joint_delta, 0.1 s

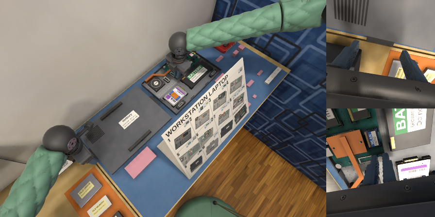R joints 81 61 -105 100 81 -68 131, 741 -424 46, 0 0 -100, -100 -1 0, 9. L joints 60 38 -76 104 66 -90 -27, 730 115 67, 0 0 -100, -100 0 0, 80. Torso joints 800. Base. Camera 401 -6 793, 31 -29 -90, -71 -70 -2

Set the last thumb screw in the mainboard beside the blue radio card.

R495498500497498504500491 B500500500
